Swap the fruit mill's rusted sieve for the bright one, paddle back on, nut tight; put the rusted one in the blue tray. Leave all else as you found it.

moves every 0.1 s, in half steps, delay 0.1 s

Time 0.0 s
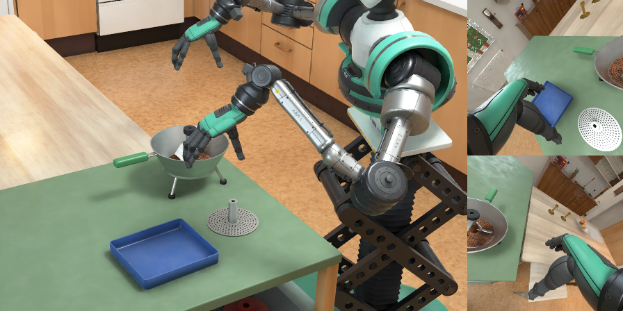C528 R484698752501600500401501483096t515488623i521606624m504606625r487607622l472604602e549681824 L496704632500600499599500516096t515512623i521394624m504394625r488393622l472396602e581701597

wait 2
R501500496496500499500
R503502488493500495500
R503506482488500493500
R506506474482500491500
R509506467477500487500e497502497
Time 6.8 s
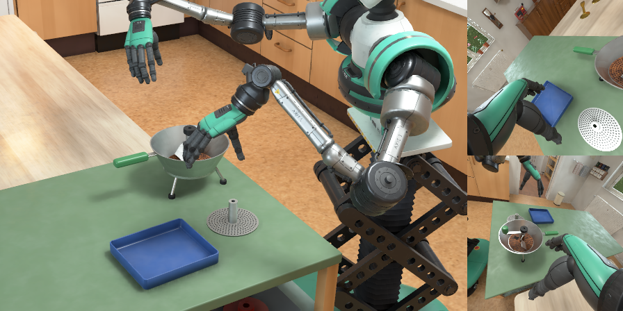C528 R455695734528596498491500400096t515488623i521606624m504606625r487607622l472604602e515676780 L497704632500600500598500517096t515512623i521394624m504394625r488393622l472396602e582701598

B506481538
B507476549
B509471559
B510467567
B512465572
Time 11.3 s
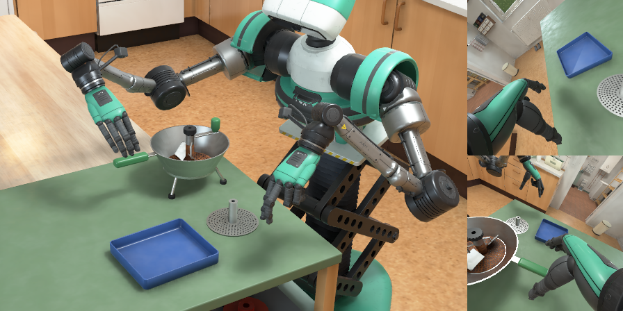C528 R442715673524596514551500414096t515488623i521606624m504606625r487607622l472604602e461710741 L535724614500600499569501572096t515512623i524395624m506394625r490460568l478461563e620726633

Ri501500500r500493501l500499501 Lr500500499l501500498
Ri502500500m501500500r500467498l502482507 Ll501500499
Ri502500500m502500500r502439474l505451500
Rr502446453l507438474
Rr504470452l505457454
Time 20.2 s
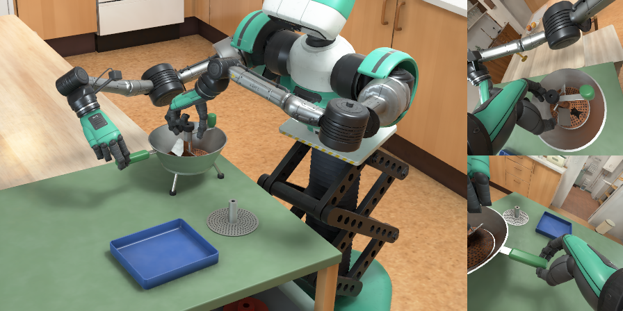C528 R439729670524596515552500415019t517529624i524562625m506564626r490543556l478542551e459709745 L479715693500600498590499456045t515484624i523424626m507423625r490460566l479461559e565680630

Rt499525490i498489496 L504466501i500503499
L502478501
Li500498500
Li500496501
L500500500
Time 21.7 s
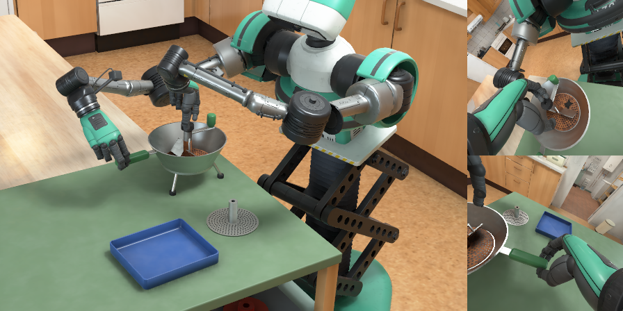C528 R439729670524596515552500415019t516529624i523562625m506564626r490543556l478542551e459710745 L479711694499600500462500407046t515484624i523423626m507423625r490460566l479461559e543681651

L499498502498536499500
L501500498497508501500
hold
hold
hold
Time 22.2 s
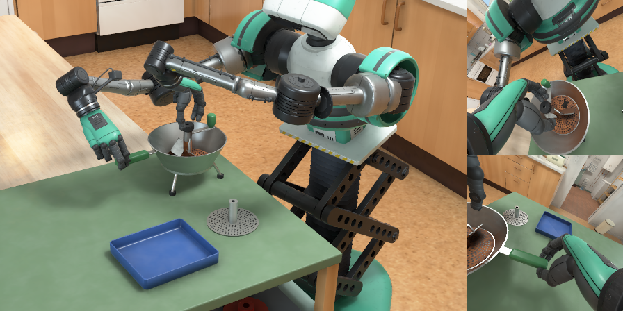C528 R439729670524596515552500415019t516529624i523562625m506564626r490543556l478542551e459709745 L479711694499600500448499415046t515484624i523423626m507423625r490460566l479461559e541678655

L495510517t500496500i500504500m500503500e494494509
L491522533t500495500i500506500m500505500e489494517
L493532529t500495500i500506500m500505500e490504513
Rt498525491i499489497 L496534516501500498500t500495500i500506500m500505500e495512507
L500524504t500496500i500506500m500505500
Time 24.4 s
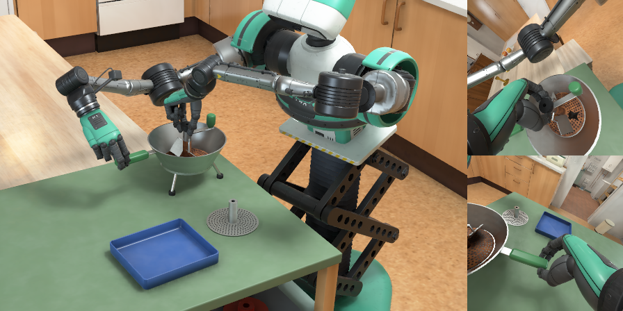C528 R439729670524596515552500415018t514530624i524562626m506564626r490543556l478542551e459709745 L477719699501600499577498436018t514469623i524434626m506438625r490459558l479459552e565657638

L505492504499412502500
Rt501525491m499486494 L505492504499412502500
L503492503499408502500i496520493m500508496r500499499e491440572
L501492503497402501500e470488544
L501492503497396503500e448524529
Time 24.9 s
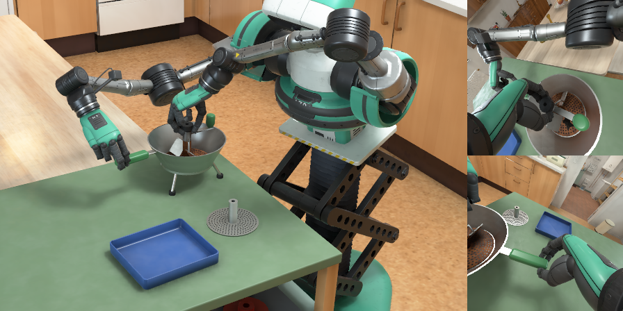C528 R439729670524596514552500415018t514530624i524562626m506564626r490543556l478542551e459709745 L478719699502600501599498515017t517469623i525434626m506439624r490458557l478458551e563638655

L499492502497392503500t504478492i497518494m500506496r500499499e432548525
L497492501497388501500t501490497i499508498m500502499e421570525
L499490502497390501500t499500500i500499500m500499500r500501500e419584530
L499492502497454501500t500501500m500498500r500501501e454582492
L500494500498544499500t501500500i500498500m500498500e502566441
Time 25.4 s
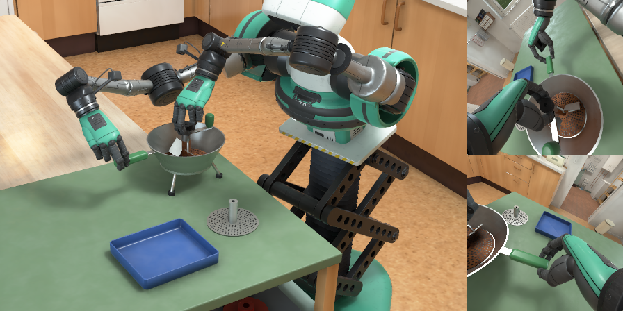C528 R439729670524596514552500415018t514530624i524562626m505564626r490543556l478542551e459709745 L478719700500600501546499589021t516471624i525433626m506438625r490458556l478458551e546657658

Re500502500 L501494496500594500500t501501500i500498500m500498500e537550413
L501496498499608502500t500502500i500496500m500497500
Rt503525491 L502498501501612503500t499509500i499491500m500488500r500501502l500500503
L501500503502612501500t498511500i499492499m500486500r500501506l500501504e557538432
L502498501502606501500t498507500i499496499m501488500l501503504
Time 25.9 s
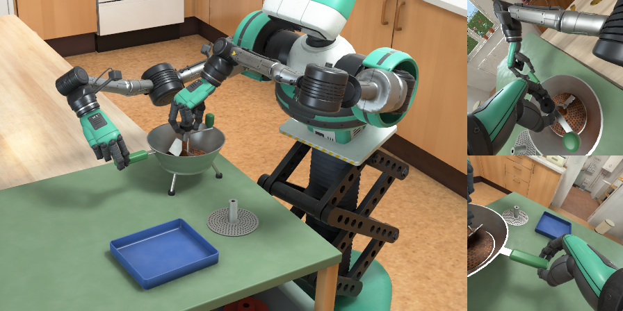C528 R439729670524596514552500415018t514530624i524562626m505564626r490543556l478542551e459709745 L478719699501600500598499520036t517478624i524425626m506429625r490459558l478458553e559668637

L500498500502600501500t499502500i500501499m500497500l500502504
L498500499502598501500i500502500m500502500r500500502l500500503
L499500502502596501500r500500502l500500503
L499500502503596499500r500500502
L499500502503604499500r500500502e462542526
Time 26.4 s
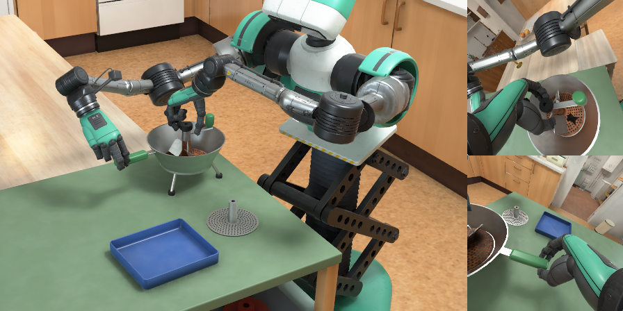C528 R439729670524596514552500415018t514530624i524562626m505564626r490543556l478542551e459709745 L478718699500600499575499434043t515482624i524424625m506424625r490460564l478461558e560682633

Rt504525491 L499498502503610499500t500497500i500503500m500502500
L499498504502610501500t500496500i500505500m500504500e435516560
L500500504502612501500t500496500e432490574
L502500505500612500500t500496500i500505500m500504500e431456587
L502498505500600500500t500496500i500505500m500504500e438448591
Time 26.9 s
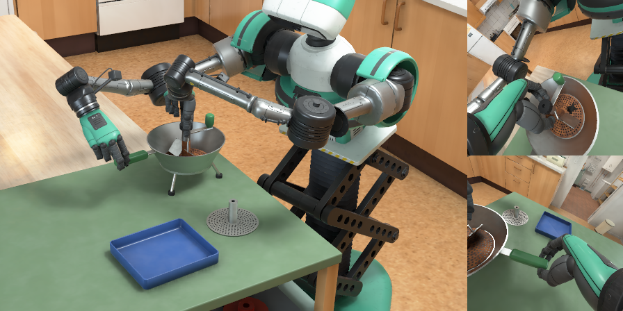C528 R439729670524596515552500415018t514530624i524562626m505564626r490543556l478542551e459709745 L477719699500600500482500402035t515479624i524429625m506428625r490460566l479461559e544683650

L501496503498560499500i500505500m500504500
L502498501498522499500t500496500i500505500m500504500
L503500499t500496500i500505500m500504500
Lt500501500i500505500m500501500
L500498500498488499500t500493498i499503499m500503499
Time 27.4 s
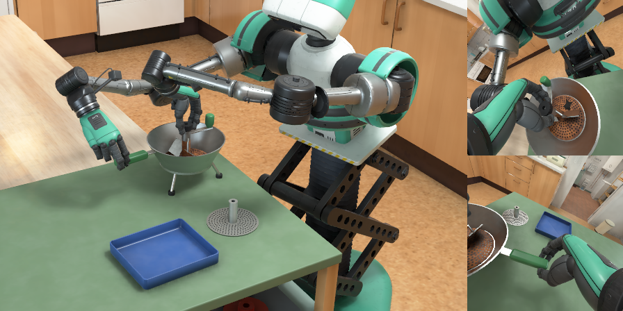C528 R439729670524596515552500415018t514530624i524562626m505564626r490543556l478542551e459709745 L478718700500600501447500415026t515475625i524435626m506433625r490460566l479461559e539679658

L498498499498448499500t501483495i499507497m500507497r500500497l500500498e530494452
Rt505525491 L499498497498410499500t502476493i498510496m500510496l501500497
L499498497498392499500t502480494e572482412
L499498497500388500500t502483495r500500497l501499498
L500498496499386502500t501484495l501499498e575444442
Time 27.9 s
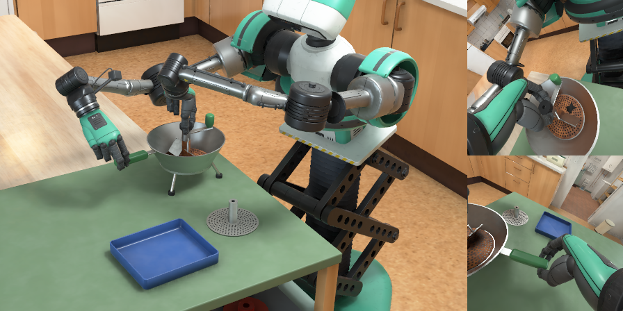C528 R439729670524596514552500415018t514530624i524562626m505564626r490543556l478542551e459709745 L477718700501600499511499401023t516472624i524435625m506433625r491460563l479461556e553675640

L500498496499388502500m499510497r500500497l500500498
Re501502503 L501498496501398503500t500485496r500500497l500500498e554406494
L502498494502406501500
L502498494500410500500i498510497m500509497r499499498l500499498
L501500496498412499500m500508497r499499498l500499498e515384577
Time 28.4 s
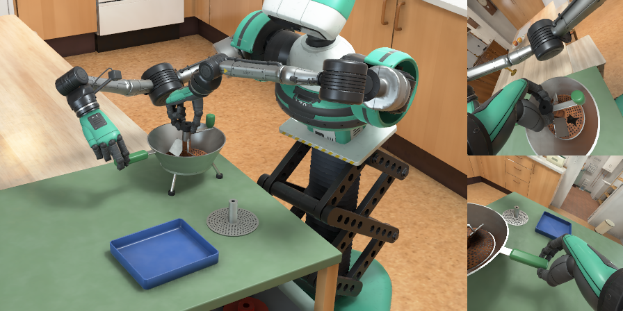C528 R439729670524596514552500415018t515529624i524562626m505564626r490543556l478542551e459709745 L478718700501600501587499451023t516473624i524435625m506434625r491460559l479460553e566650641

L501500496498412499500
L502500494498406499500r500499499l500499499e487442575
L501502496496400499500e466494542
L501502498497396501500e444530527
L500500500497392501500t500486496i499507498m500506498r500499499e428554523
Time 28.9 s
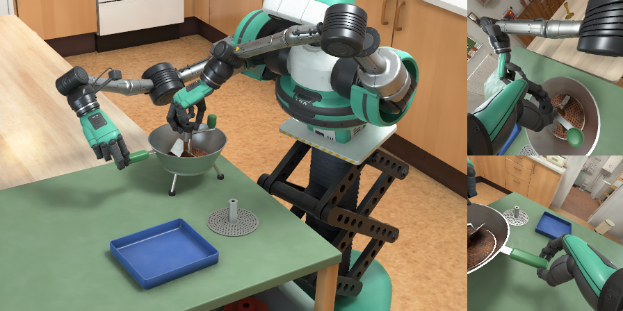C528 R439729670524596514552500415018t515529624i524562626m505564626r490543556l478542551e459709745 L478718700501600501593499536023t516473624i524436625m506434625r490458557l478458551e560640657

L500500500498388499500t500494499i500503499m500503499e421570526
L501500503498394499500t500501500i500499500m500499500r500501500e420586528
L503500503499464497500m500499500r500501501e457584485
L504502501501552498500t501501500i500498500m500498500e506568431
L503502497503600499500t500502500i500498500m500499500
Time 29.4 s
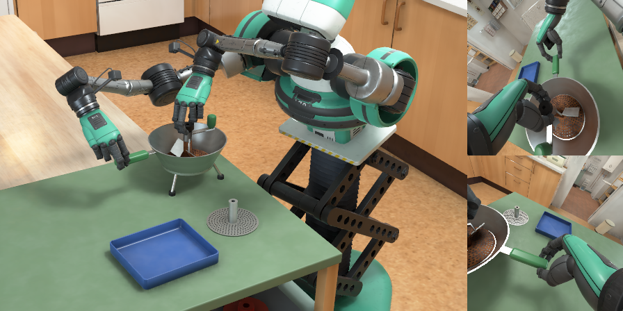C528 R439729670524596514552500415018t515529624i524562626m505564626r490543556l478542551e459709745 L477718700500600500553499585027t516475624i524434625m506432625r490459557l478458551e547659654

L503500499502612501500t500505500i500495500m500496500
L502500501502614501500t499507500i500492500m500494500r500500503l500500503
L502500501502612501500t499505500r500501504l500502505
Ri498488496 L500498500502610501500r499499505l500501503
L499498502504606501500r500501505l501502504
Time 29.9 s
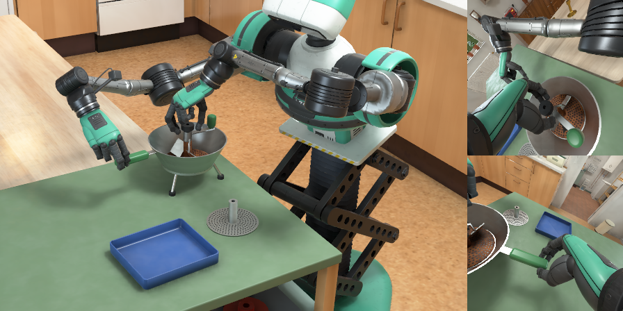C528 R439729670524596514552500415018t515529624i524562626m505564626r490543556l478542551e459709745 L478718699502600499600498500041t516481624i524425625m506426625r490459560l478460555e560671635

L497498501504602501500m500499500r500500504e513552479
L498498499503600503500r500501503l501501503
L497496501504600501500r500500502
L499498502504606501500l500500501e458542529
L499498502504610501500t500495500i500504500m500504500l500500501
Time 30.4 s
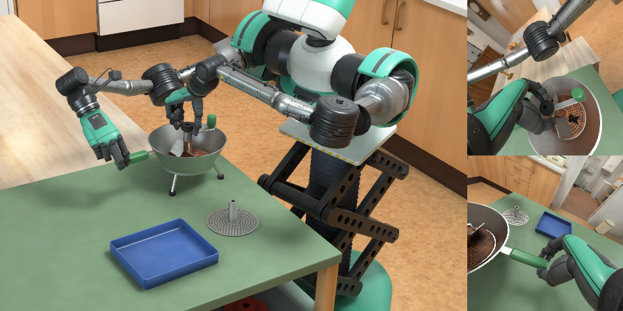C528 R439729670524596515552500415018t515529624i524562626m505563626r490543556l478542551e459709745 L477718699501600499558498418042t515482624i524425625m506424625r490460565l479461559e557684636

L497498503502610501500i500505500e434516564
L499500504502612501500t500495500i500505500m500504500e428484579
L500500504500612500500t500496500i500505500m500504500e433450592
L500496504500594500500t499496500i500505500m500504500e445450590
L500496504500550500500t499496500i500505500m500504500
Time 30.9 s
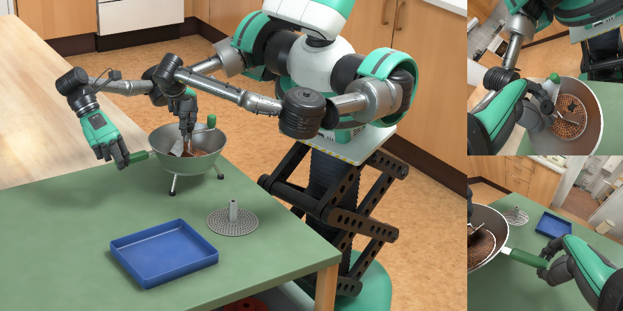C528 R439729670524596515552500415018t515529624i524562626m505564626r490543556l478542551e459709745 L477718700500600499460499409030t516476624i524431625m506430625r490460566l479461560e540679656

L502498501t499501500i500502500m500504500
Li500499500m500504500
Lm500504500
L500500500500482500500m500505500
L498500499498440499500t501496500i499502500m500501500e536496443
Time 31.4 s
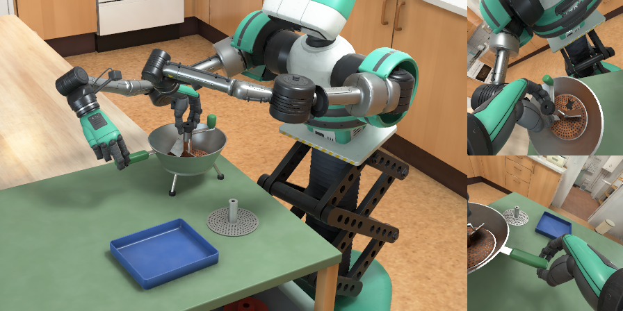C528 R439729670524596514552500415018t515529624i524562626m505564626r490543556l478542551e459709745 L477718700500600499449499414028t514477625i524432625m506436625r490460566l479461560e540679657

L500498496498404499500t501490498i499505499m500502499r500500499l500500499
L501496496500390500500t502485497i499508499m500504498r500500497l501500497e574480411
L503496499502388501500t502483495i499509497m500508496
L504498500502388501500t503483495i499509497m500509496r500500497l501499497e575440446
L504498500502392501500t504482495i499510497m499510496r500500497l501500497
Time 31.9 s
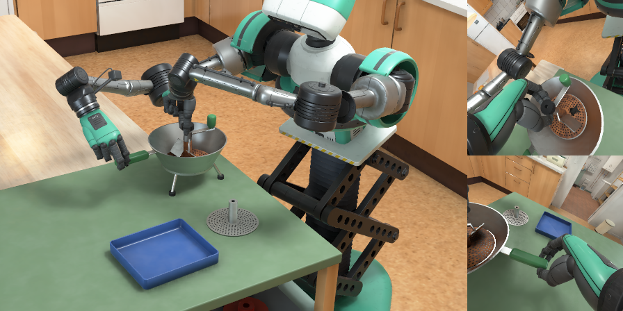C528 R439729670524596515552500415018t515529624i524562626m505564626r490543556l478542551e459709745 L477718699501600499536498407023t513474624i524434625m506437625r490460563l479461557e558671637

L506496502502400501500m499509497l500500498
L505498504502408501500r500500497l500500498e536390529
L505498504500412500500
L505498504500412500500t506481495r500499497l500499498
L505498504497412501500
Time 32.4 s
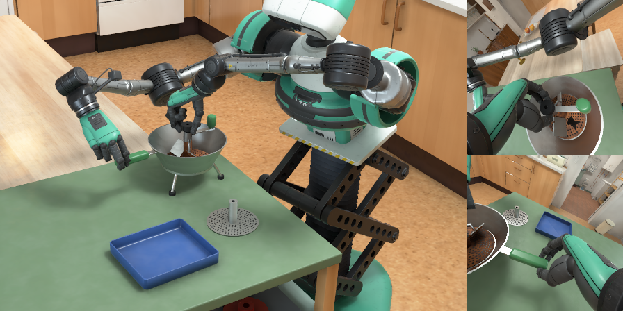C528 R439729670524596515552500415018t515529624i524562626m505563626r490543556l478542551e459709745 L477718699501600501597499477022t512473624i524435625m506437625r490460559l479460553e567643647

L505500504498406499500e483452571
L502500505498400499500t507482495r500499498l500499499e461502538
L500500504497394501500e440534526
L500498506497390501500t505486497i498508498m500507497e425556526
L499498508497388501500t501495499i499502499m500502499r500500501e417574529
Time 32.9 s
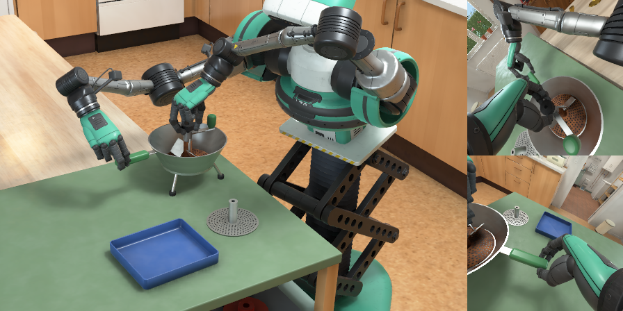C528 R439729670524596515552500415018t515529624i524562626m505563626r490543556l478542551e459709745 L478718699500600501582499557022t513473624i524435625m506438625r490458556l478459552e556644658

L497498507498404499500t499500500i500499500m500499500r500501501l500501501e421588526
L497500507500482500500t500501500i501499500m500499500e466576478
L500502504500564500500t501502500i501498500m500499500e512564427
L502500501500602500500t501502500i500498500m500500499
L501500498502610501500t501505500i500495500m500494499r500500501l501500501
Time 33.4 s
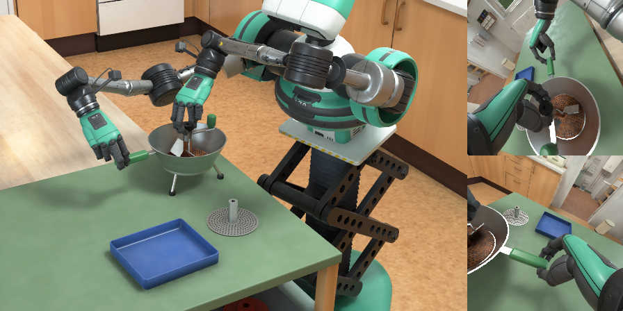C528 R439729670524596514552500415018t515529624i524562626m505563626r490543556l478542551e459709745 L478718700501600501572499570028t512475624i525432625m505434626r491459557l478460552e551662649

L500498500502612501500t502507500i499493500m500490499r500500502l501501502
L500498500502610501500t502505500m501491500r499499505l501501505
L500498500502604501500m501496500r499500504e541546452
L501500498504598501500t501500500
L498498499504596501500t501500500r500500502l500500502
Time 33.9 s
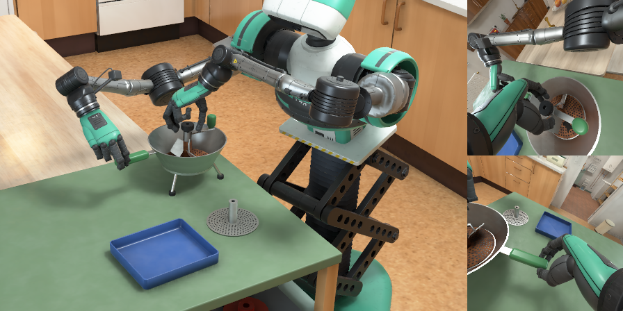C528 R439729670524596515552500415018t515529624i524562626m505563626r490543556l478542551e459709745 L478718700501600499597499476042t514482624i524425625m506424625r490459562l479461557e562674633

L498500499502596501500r500500502l500500502
L497500501502600501500r500500502
L497500501502604501500r500500502e458536530
L499498502502608501500t500495500i500505500m500504500r500501502
L499498502500612500500e433512566
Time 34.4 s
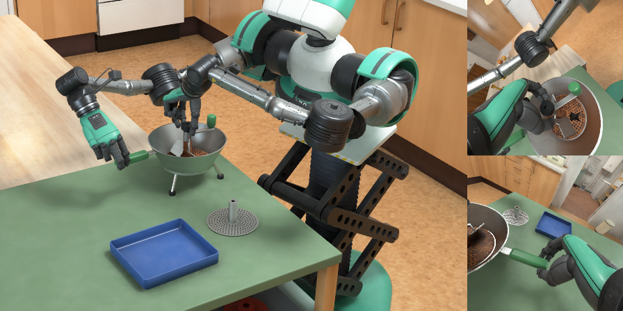C528 R439729670524596515552500415018t515529624i524562626m505563626r490543556l478542551e459709745 L477718699500600499538499408042t515481624i524425625m506424625r490459565l479461559e553686639

L501500503500612500500i500505500m500504500e427480581
L501500503500612500500t500496500i500505500m500504500e432448594
L501498503500590500500i500505500m500504500e448452587
L501498503498546499500t500497500i500505500m500504500
L503498499498514499500t500501500i500501500m500504500
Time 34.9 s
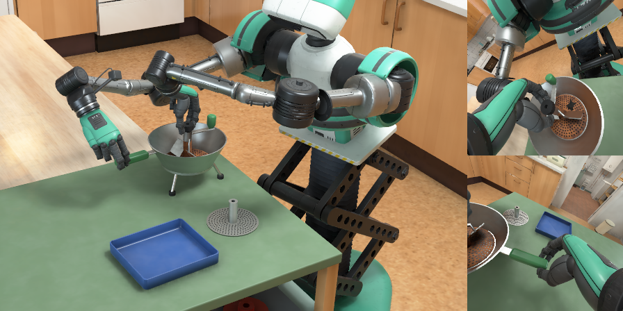C528 R439729670524596514552500415018t515529624i524562626m505563626r490543556l478542551e459709745 L477718701500600501450500414029t515476624i524433625m506431625r490460566l479461559e539679658

Lm500504500
Lm500504500
L500500500498478499500m500504500
L499500497498434499500t501498500i500502500m500501500e539496436
L500498494498402499500t501490499i499505499m500503499r500499498l500500499
